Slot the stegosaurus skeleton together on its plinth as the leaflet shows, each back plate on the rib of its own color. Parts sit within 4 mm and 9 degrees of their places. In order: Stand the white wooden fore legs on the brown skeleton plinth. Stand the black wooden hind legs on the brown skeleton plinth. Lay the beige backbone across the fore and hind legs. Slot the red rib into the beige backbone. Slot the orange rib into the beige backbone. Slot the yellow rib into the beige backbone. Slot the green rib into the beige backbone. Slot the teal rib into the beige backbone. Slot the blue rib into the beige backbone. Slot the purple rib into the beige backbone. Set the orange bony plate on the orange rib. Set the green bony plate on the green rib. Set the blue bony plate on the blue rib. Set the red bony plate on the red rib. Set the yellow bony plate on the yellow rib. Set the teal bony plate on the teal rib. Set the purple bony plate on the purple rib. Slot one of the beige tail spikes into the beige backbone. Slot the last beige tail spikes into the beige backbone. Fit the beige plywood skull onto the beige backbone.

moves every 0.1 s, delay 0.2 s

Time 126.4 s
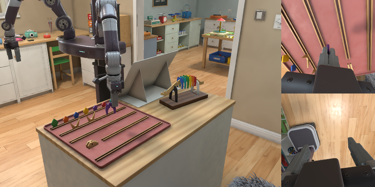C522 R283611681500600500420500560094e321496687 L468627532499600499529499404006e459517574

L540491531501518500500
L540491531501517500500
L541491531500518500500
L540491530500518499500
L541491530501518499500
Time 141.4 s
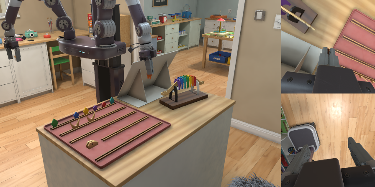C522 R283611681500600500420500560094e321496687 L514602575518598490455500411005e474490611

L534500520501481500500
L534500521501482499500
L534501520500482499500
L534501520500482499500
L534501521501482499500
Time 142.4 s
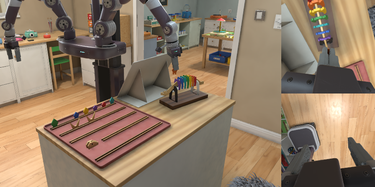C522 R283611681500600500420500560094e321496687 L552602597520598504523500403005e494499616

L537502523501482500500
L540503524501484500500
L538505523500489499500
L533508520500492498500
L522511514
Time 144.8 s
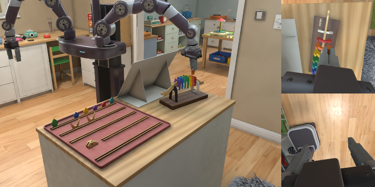C522 R283611681500600500420500560094e321496687 L580609614517598512556500417005e513517622

L500505500
L499506500
L499508500
L499508500
L499507500
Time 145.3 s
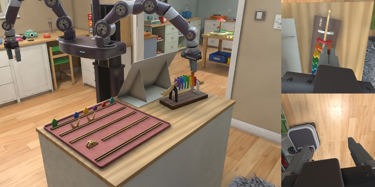C522 R283611681500600500420500560094e321496687 L580612614517598512557500418005e514518622

hold
hold
hold
L500499501500500500510
L500499501500500500509
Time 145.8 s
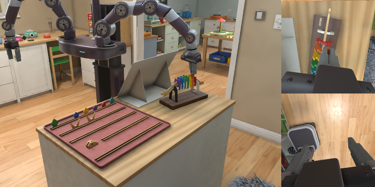C522 R283611681500600500420500560094e321496687 L580615614517598512557500418005e515520622

hold
hold
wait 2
L499494500
L499484500
L494477498
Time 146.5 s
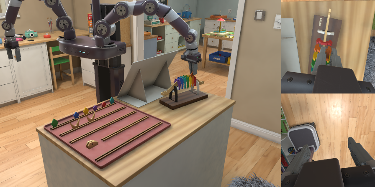C522 R283611681500600500420500560094e321496687 L580615614517598512557500418014e515520622

L486476494500501500500
L475480488500504500500
L462487481500508501500
L456491478500512501500
L457494479499515502500
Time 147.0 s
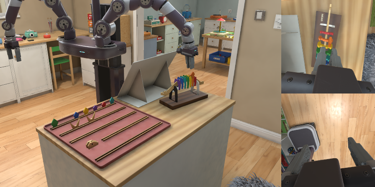C522 R283611681500600500420500560094e321496687 L572604610518598511553499415014e508511622

L458497480499517502500
L460498481499518502500
L463498481499518502500
L462499481500519503500
L463500482500519503500
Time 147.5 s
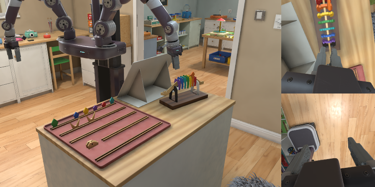C522 R283611681500600500420500560094e321496687 L549602599519598504525499403014e494499618

L462501481500518502500
L463502482500518502500
L463502482500518502500
L462503481499519502500
L462504482500519503500
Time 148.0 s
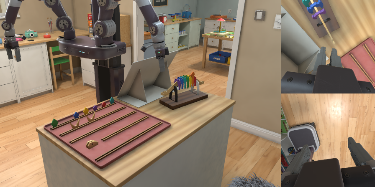C522 R283611681500600500420500560094e321496687 L528603589517599499490500401014e484493615

L463504482500518503500
L463505482500518502500
L463505482500518502500
L463506482500518502500
L463507483500519502500
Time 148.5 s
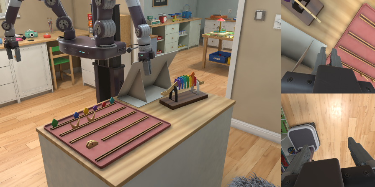C522 R283611681500600500420500560094e321496687 L507605579513599494456501410014e474491611

L463508482500519502500
L463508483501518502500
L463509483501518502500
L463509482500519502500
L463509482500519502500
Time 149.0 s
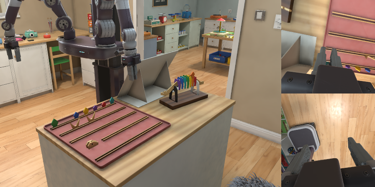C522 R283611681500600500420500560094e321496687 L487609569509599493428501431014e467492605

L464509483501519502500
L464509483501519502500
L463509483501518502500
L463509484501518501500
L464509483500518501500
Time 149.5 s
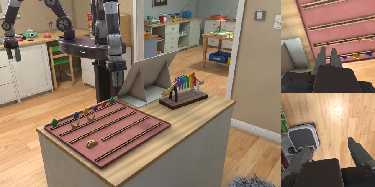C522 R283611681500600500420500560094e321496687 L466614560504600493408501460014e458495597

L464509483500519502500
L464509483501519502500
L464509483501518501500
L464509483501518501500
L464508483501518501500
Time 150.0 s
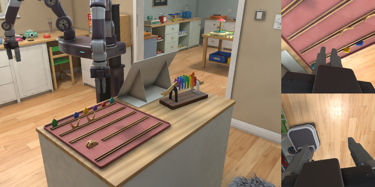C522 R283611681500600500420500560094e321496687 L446619551501600494400501494014e448501588

L464508483501519501500
L465509484501519501500
L465509483500518501500
L464509483500518500500
L464509483501519500500
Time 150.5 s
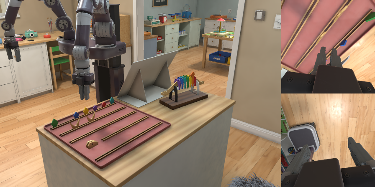C522 R283611681500600500420500560094e321496687 L426624542500600497404500529014e436508581

L464509483501518501500
L462509482501518501500
L459511480500517500500
L460513480500513500500
L463515482500509500500
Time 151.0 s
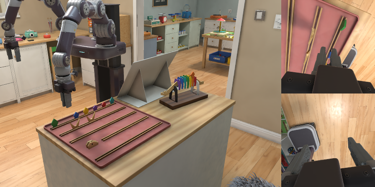C522 R283611681500600500420500560094e321496687 L405630532500600500420500560014e424519576

L472516487499505501500
L483515493499502501500
L493511497499501501500
L499505499
hold
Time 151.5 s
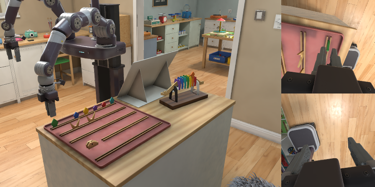C522 R283611681500600500420500560094e321496687 L390638525501600500428500569014e414535572

L500499500
hold
L501502501
L502508502
L502512501
L501512501
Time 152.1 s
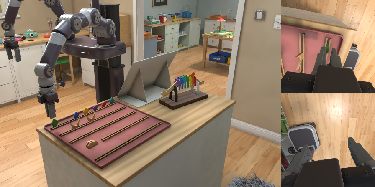C522 R283611681500600500420500560094e321496687 L390640525500600500428500569014e414536572

L501511501
L501509501
L501507501
hold
hold
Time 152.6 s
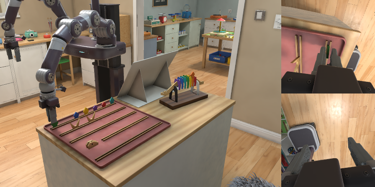C522 R283611681500600500420500560094e321496687 L390646525500600500428500569014e414542571

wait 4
L502499501
hold
hold
hold
L501499500500500500486
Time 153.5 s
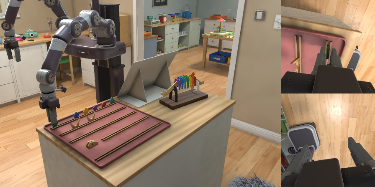C522 R283611681500600500420500560094e321496687 L390646525500600500428500569014e414542571

hold
hold
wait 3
L501490501
L503480502
L515476506
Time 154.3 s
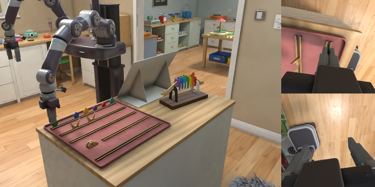C522 R283611681500600500420500560094e321496687 L390646525500600500428500569005e414542571

L528477510
L539480513
L547485516501501500500
L550488517501502500500
L551489517
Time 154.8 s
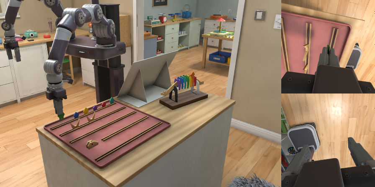C522 R283611681500600500420500560094e321496687 L401635529499600499428500569005e420527573

L552489518501502499500
L551489518
L551490518500502499500
L552490518
L552489518501502499500
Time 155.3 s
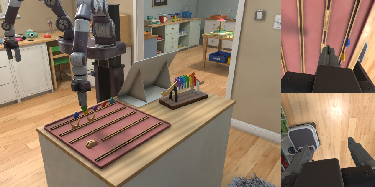C522 R283611681500600500420500560094e321496687 L429629537499600499430500572005e437515576

L551489518501502499500
L550490518
L550490519500502499500
L550490520
L551489521501502499500
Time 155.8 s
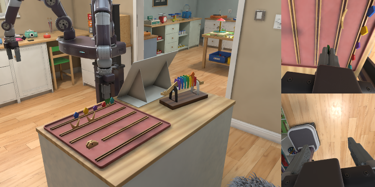C522 R283611681500600500420500560094e321496687 L457624547499600499433500574005e454507583

L550489522
L549490523501502499500
L549490524
L548489525500502500500
L548489526
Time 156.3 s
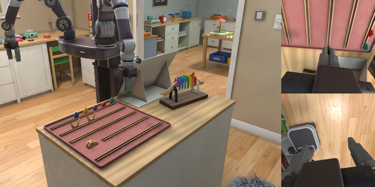C522 R283611681500600500420500560094e321496687 L485618558499600499436500577005e470502591

L548490526501501499500
L547490527501502499500
L547489528501502499500
L547489528500502499500
L547490528500502499500
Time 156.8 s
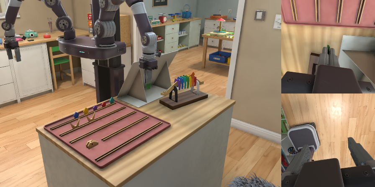C522 R283611681500600500420500560094e321496687 L511613571499600499438500579005e483500602

L546490528501502499500
L545490528
L546490528500502499500
L546490529500502499500
L546490529
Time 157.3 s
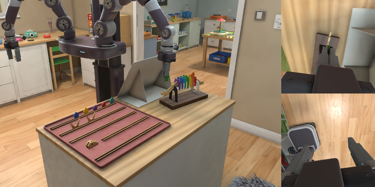C522 R283611681500600500420500560094e321496687 L536607586499600500441500581005e495501612

L545491528501501499500
L542495526
L536499522500501499500
L524505515
L513509508
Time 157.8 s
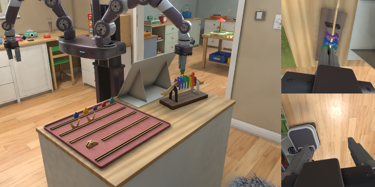C522 R283611681500600500420500560094e321496687 L561603601499600500443500582005e507508620

hold
L501501501
hold
hold
hold
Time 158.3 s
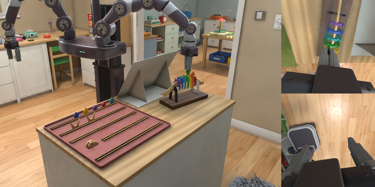C522 R283611681500600500420500560094e321496687 L568605606500600500443500582005e511513622

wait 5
L499499500
L498499499
hold
hold
hold
L499501501
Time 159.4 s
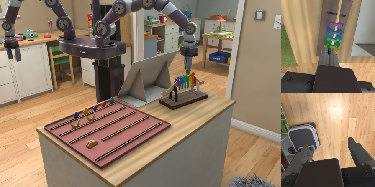C522 R283611681500600500420500560094e321496687 L568605605500600500443500582005e511513622

L498503501
L498504501
L499505501
L499506500
L499507500
L499508500
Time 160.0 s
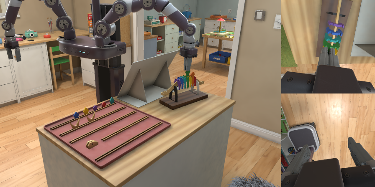C522 R283611681500600500420500560094e321496687 L568607606500600500443500582005e512513622

L499508500
hold
L500500500
hold
hold
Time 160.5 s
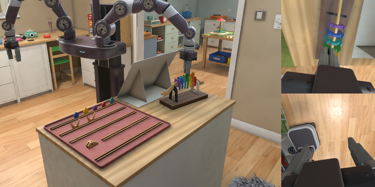C522 R283611681500600500420500560094e321496687 L568611606500600500443500582005e513515622

L499500500500500500510
L499500500500500500509
hold
hold
hold
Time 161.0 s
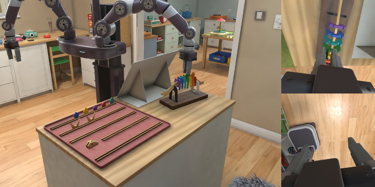C522 R283611681500600500420500560094e321496687 L568612605500600500443500582014e513516622

hold
L500493501
L500483501
L494477497
L484477490
L474481483
L463487476500499500500
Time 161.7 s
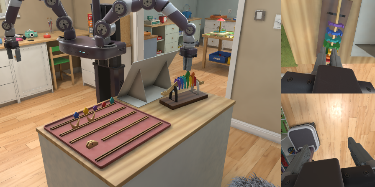C522 R283611681500600500420500560094e321496687 L567605605500600500443500582014e510512622

L456493472500498500500
L454495472500498501500
L452498472500498501500
L451501473500498501500
L451502475500498501500
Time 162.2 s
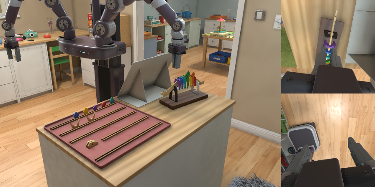C522 R283611681500600500420500560094e321496687 L547599592501600500442501581014e497500616

L450504476500498501500
L450507477500498501500
L451508480500498501500
L450510481500498501500
L449512482500498501500
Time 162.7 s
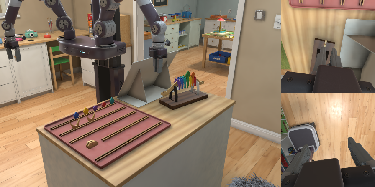C522 R283611681500600500420500560094e321496687 L520601578501600500439501579014e483494609

L449514484500498502500
L450515485499498502500
L451516486499498501500
L451517487500498501500
L450518487500498501500
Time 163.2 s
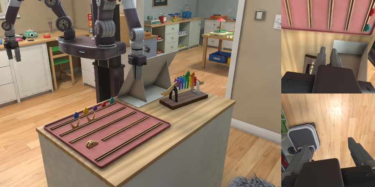C522 R283611681500600500420500560094e321496687 L492608569501600500435500576014e471494602

L449517487499498501500
L450517487499498501500
L450517487499498501500
L450517487500498501500
L450517487500498501500
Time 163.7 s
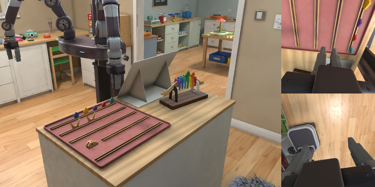C522 R283611681500600500420500560094e321496687 L464618561501600500433501574014e457499592

L451517487499498501500
L451517487499498501500
L451518486499498502500
L452518487500498502500
L455518488500498501500
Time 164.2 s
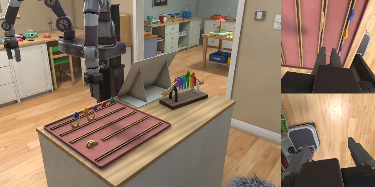C522 R283611681500600500420500560094e321496687 L436628554502600500430501571014e440508583

L462519490
L472519493
L483517496
L493512498
hold
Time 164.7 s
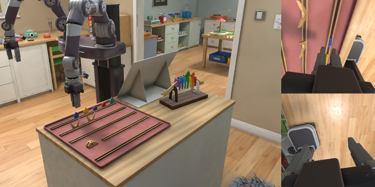C522 R283611681500600500420500560094e321496687 L413638548501600501428500569014e425519578

L500500500
hold
hold
hold
hold
L502500501
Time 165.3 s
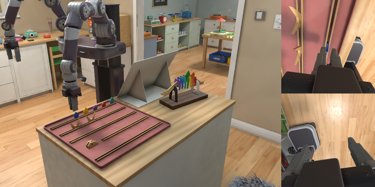C522 R283611681500600500420500560094e321496687 L411641547500600500428500569014e424522577

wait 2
L501499500
hold
L501500500
L501505500
L501510500499500501500
L501511501
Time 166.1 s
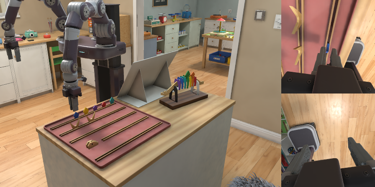C522 R283611681500600500420500560094e321496687 L412642547500600500428500569014e424523577

L501510501
L501509501
L501508500
L501505501
hold
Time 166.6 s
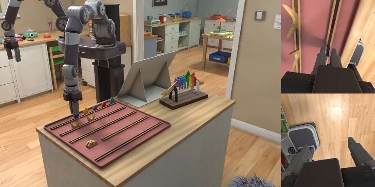C522 R283611681500600500420500560094e321496687 L412647547499600500428500569014e424527575

hold
hold
L501499500500500500486
hold
hold
hold
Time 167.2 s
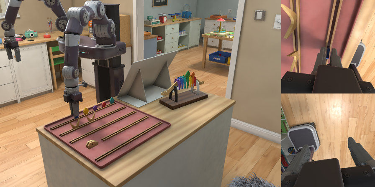C522 R283611681500600500420500560094e321496687 L412649547499600500428500569013e423529575

hold
hold
L501490500
L503480501
L514476504
L527476507
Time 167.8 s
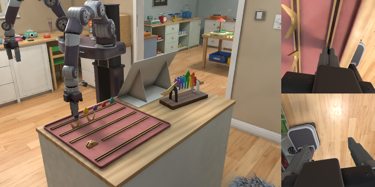C522 R283611681500600500420500560094e321496687 L412647547499600499428500569005e424527575

L539480509500501500500
L547484510
L550486511501501499500
L551488512501502499500
L552488512500503499500
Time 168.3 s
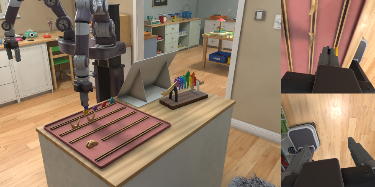C522 R283611681500600500420500560094e321496687 L428636550499600498429500570005e435515579

L552488512
L551488512501502499500
L551488513501502499500
L552488514500502499500
L552488515500502499500
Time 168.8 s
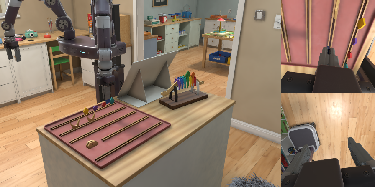C522 R283611681500600500420500560094e321496687 L456629556499600499432500573005e454508584

L551488516501502499500
L550488517501502499500
L550487518500502499500
L549488519500502499500
L549488520501502499500
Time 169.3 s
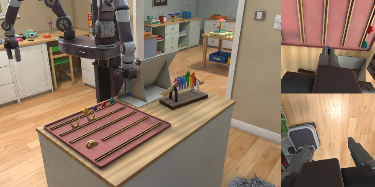C522 R283611681500600500420500560094e321496687 L484622564499600499435500576005e471503593

L548488521501502499500
L548488522500502499500
L548488524500502499500
L547488525501502499500
L547488525501502500500
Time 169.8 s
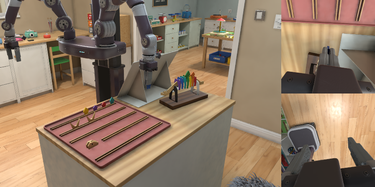C522 R283611681500600500420500560094e321496687 L511616575499600499438500579005e485501603

L547488525501502500500
L546488525500502499500
L546488525500502499500
L545489525501502499500
L542493523
